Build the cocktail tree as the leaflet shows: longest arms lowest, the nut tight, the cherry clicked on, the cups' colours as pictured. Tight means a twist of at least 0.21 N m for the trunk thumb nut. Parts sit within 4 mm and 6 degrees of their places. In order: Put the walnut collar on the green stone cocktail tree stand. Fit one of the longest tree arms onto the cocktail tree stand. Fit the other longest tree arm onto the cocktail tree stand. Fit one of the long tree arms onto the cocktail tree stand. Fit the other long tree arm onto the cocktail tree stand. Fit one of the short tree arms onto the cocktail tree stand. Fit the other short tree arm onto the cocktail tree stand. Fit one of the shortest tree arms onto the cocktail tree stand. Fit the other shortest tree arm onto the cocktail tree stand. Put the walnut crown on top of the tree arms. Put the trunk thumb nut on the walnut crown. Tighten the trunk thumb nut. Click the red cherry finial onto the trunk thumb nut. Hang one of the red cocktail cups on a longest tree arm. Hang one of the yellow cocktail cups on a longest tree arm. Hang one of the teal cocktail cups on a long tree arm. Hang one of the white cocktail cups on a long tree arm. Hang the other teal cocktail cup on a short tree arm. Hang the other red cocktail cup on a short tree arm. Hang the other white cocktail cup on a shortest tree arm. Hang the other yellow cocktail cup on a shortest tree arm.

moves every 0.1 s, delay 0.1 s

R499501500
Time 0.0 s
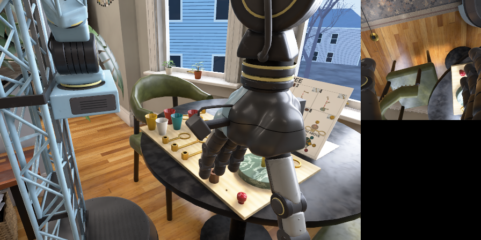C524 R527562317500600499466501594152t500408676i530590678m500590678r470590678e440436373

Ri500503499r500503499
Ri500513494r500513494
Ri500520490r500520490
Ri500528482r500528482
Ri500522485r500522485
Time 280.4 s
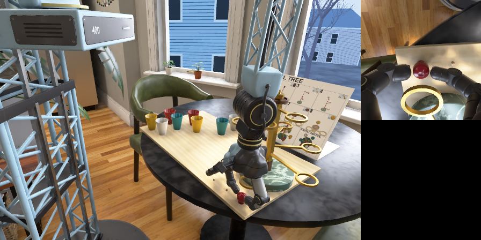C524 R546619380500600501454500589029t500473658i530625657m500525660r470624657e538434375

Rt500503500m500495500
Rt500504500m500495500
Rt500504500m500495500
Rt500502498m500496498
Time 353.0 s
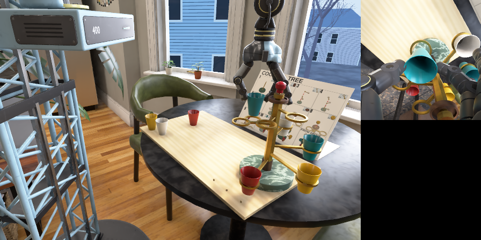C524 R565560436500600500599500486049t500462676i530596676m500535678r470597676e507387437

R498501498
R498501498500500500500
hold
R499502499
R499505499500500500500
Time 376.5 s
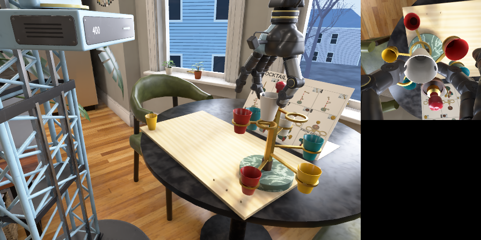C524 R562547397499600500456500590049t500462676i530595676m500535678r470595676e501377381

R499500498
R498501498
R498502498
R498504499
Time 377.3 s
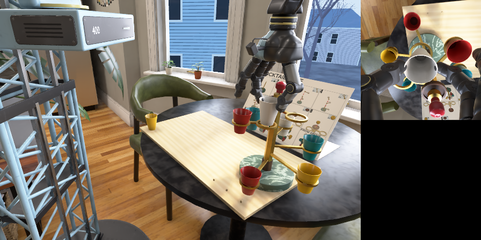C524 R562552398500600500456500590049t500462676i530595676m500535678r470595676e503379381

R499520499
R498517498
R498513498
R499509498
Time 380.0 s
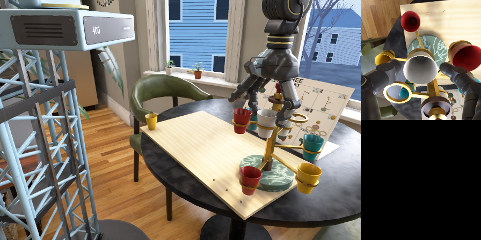C524 R562561398500600500456500590066t500454676i530623658m500544678r470623658e510386382

R496483501501501500500i500501499r500501499
R493476506501503500500
R485478515500506500500
R476485526500509500500
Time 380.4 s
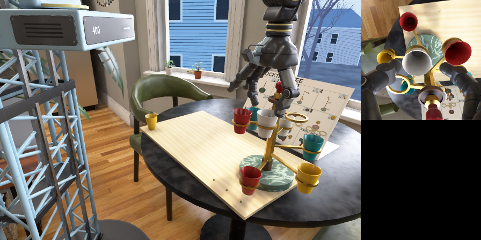C524 R560553400500600500459500591067t500454676i530625657m500544678r470625657e505381382

R469497535500511500500
R466506539500512500500
R464513540500512501500
R464516540500512501500
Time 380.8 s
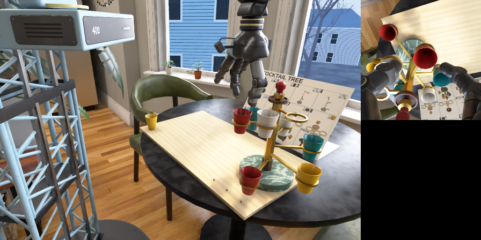C524 R547552415501600500475500597067t500454676i530625657m500544678r470625657e500375395

R464518539500511500500
R464519539501511500500
R464519539501511500500
R464519539500511500500
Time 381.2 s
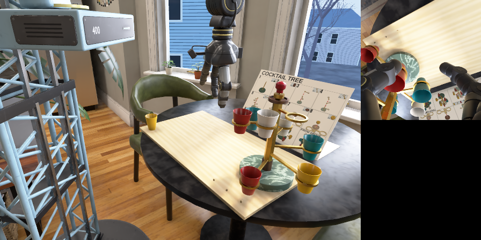C524 R529561435500600500494500600067t500454676i530625657m500544678r470625657e502377419

R464519539500511500500
R464520539500510500500
R466521538500510500500
R465521539501510500500
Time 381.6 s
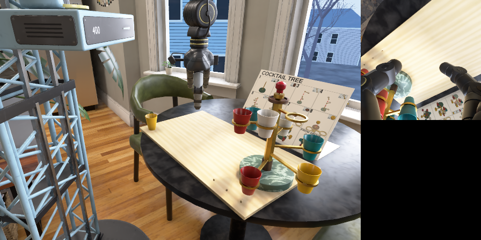C524 R515568449501600500509500600067t500454676i530625657m500544678r470625657e502382436

R465520540501511500500
R465520540500511500500
R464520539500510500500
R464520540501510500500
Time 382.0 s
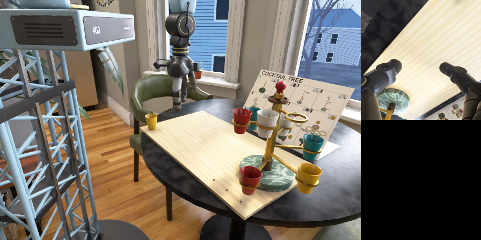C524 R498577469500600499527500596067t500454676i530625657m500544678r470625657e496391462

R465520540501510500500
R465520539501510500500e478525552
R464520540500510500500e475525550
R465520540500510500500e470524549
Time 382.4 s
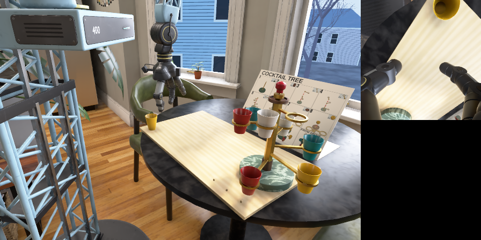C524 R482585486500600500542500591067t500454676i530625657m500544678r470625657e488400480

R466519538501510500500e465523547
R468517535501509500500e463521544
R475513525501507500500
R483510515501504500500
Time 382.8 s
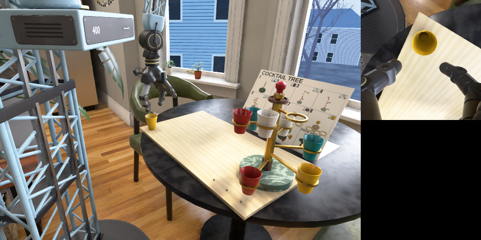C524 R469592501500600500554500584067t500454676i530625657m500544678r470625657e477406493

R492506506
R497503501
R498502498500500500500
hold
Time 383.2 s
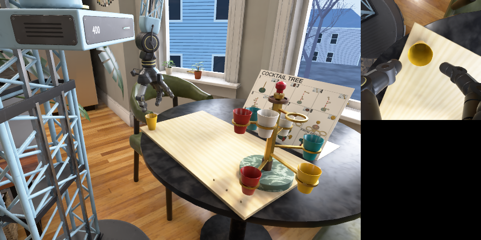C524 R467593503500600500555500584067t500454676i530625657m500544678r470625657e475408495

hold
hold
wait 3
R499503497
hold
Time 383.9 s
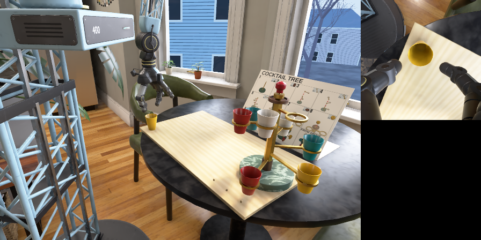C524 R467593503500600500555500584067t500454676i530625657m500544678r470625657e475408495

hold
R498502497
R498504497
R497509498
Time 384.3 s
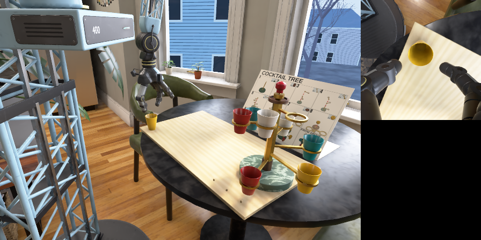C524 R467593503500600500555500584067t500454676i530625657m500544678r470625657e476408495

R497515498
R497522499
R497526499
R497525498
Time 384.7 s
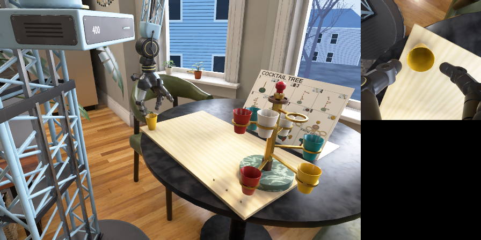C524 R466601503500600500555500584067t500454676i530625657m500544678r470625657e479416498

R498520497
R499513498
R499508497
hold
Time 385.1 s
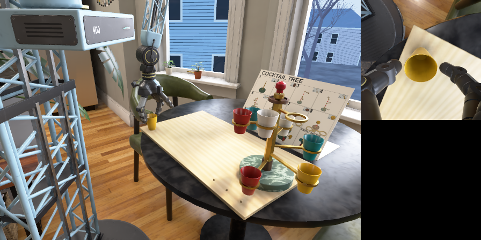C524 R466607504500600500555500584067t500454676i530625657m500544678r470625657e481422500

hold
hold
Rt500503500m500497500
Rt500506500m500494500
Rt500510500m500491500
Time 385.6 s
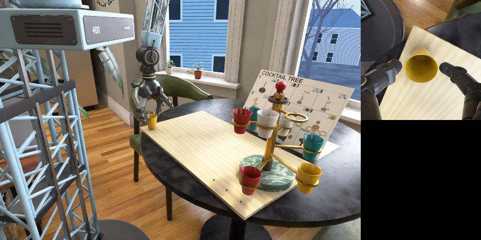C524 R466607503500600500555500584065t500455676i530625657m500543678r470625657e482423500

Rt500501500m500499500
Rt500504499i500497502m500494499r500497502
Rt500501500i500499500m500499500r500499500
Rt500505499i500498502m500493499r500498502
Rt500509499i500495505m500488498r500495505
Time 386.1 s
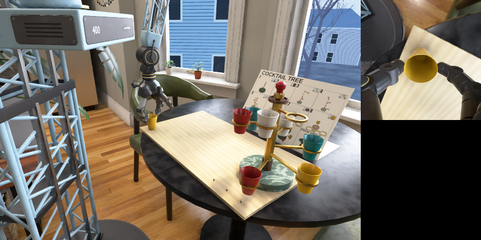C524 R466607503500600500555500584054t500460675i530623658m500537678r470623658e482423500

Rt500510498i500492506m500485497r500492506
Ri500493506r500493506
Rt500510498i500492506m500485497r500492506
Ri500492505r500492505
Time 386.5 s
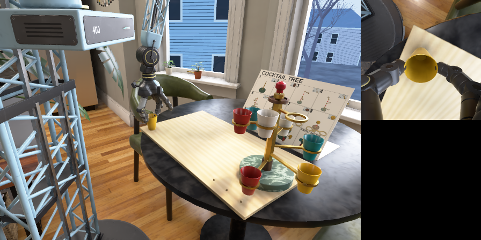C524 R466607503500600500555500584050t500462675i530617664m500535678r470617664e482423500

R499500498i500492506r500492506
R499497498i500492505r500492505
R499490496i500492505r500492505
R501480492i500496502r500496502
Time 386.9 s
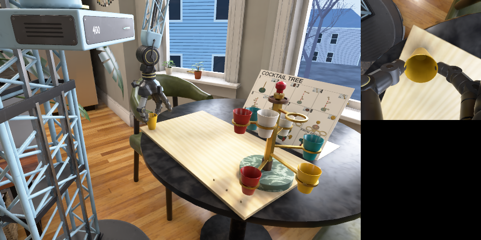C524 R467606504500600500555500584050t500462675i530609670m500535678r470609670e481422500

R508472486i500496502r500496502
R516469476i500496502r500496502
R523469467
R527472460i500496502r500496502
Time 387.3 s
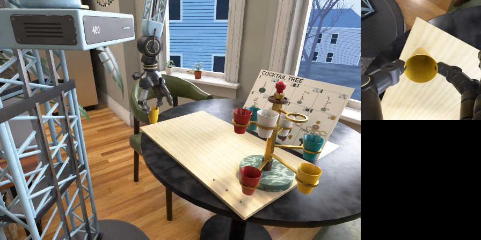C524 R471594499500600501555499584050t500462675i530602673m500535678r470602673e482410492

R529474457
R530474456
R530474457499501500500i500498501r500498501
R531474457
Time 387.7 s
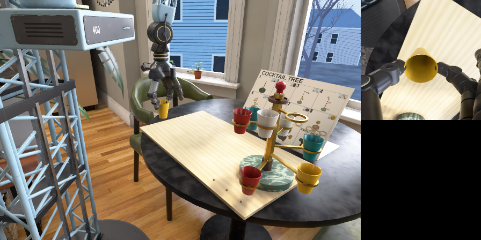C524 R484582483500600501555499584050t500462675i530599675m500535678r470599675e491396474

R531474457
R531474457
R531474457500501500500
R531474458
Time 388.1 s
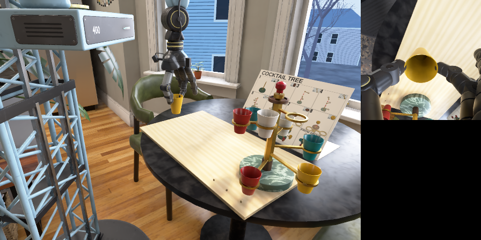C524 R501568464500600500555499583050t500462675i530597676m500535678r470597676e494381448

R532475457
R533476458
R533476458
R533476458
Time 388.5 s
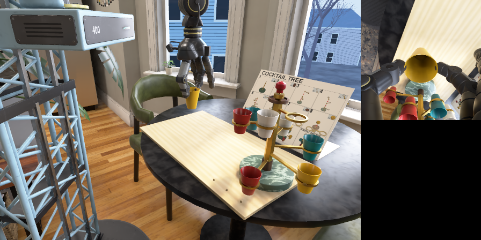C524 R516556447500600500555499583050t500462675i530597676m500535678r470597676e491371429

R533476457e495495496
R533476457e497498498
R533476459e500500499
R534477458e503502500
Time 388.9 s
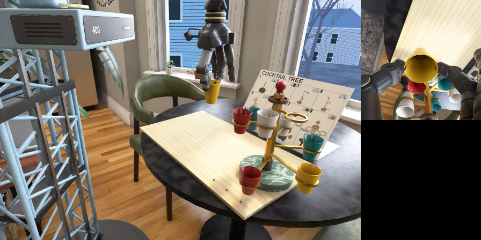C524 R531545430500600500556499583050t500462675i530597676m500535678r470597676e487365416

R535477458e507505501
R536478458e510507502
R537480459500501500500
R539484460
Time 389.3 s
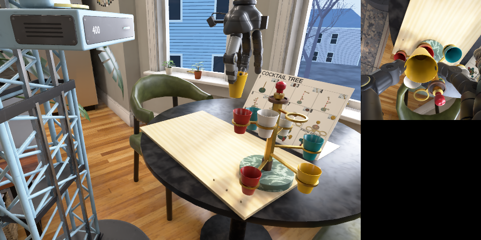C524 R545536415500600500556500583050t500462675i530597676m500535678r470597676e485364409

R541491462
R543500466
R544511472
R542521479
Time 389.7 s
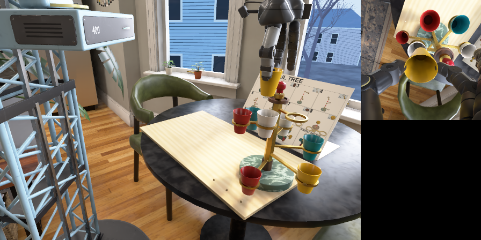C524 R564531400500600500556500583050t500462675i530597676m500535678r470597676e491367402

R535524485
R524520490
R513512494
R504505497e519516522
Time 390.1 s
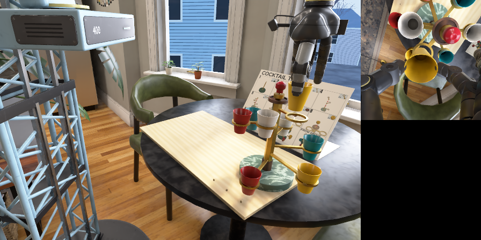C524 R580539395499600500556500583050t500462675i530597676m500535678r470597676e505378399

hold
hold
hold
hold
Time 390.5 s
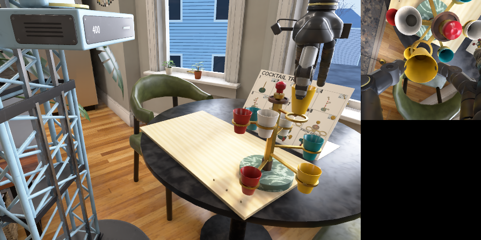C524 R581541394500600500556500583050t500462675i530597676m500535678r470597676e506379400

hold
R499500499
hold
R499500499
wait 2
R498503498
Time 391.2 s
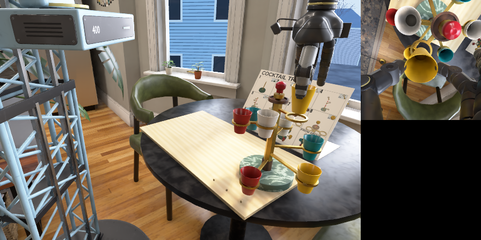C524 R581540395500600500556500583050t500462675i530597676m500535678r470597676e506379400

R498506498
R498512499
R499517499
R498520499
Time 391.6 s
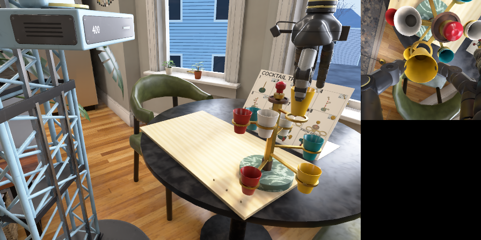C524 R581543395500600500556500583050t500462675i530597676m500535678r470597676e507380400

R498521498
R498519498
R498516498
R499510499
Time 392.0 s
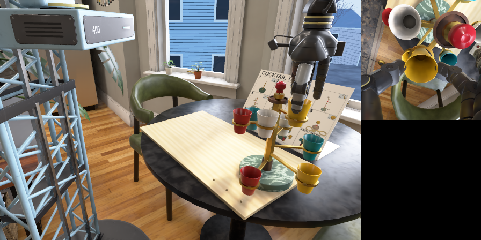C524 R581551395500600500556500583050t500462675i530597676m500535678r470597676e512385399

R499506499
hold
hold
Rt500507499i500499500m500489498r500499500
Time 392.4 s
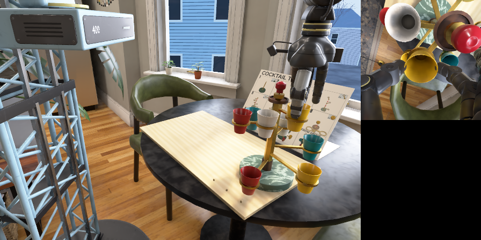C524 R581554395500600500556500583051t500462676i530596676m500536678r470596676e514387399

Rt500502500m500496500
Rt500499500i500501500m500501500r500501500
Ri500501500r500501500
Rt500499500
Rt500499500m500501500
Rt500497500m500503500
Rt500493500i500509495m500507500r500509495
Ri500515491r500515491
Ri500520487r500520487
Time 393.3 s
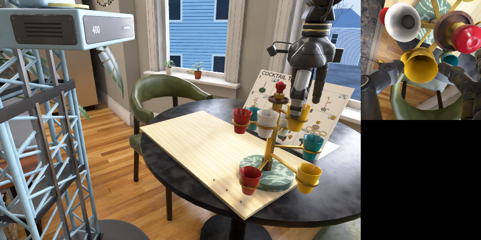C524 R581554395500600500556500583061t500457676i530601674m500541678r470601674e514387399

Rt500498500i500518487r500518487
Ri500513490r500513490
hold
Ri500504497r500504497
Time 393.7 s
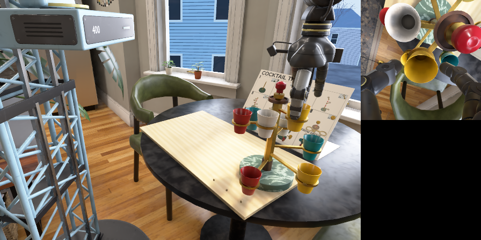C524 R581554395500600500556500583066t500454676i530622660m500544678r470622660e514387398

hold
Ri500501499r500501499
hold
R498500498i500502498r500502498
R498496498
R498490498
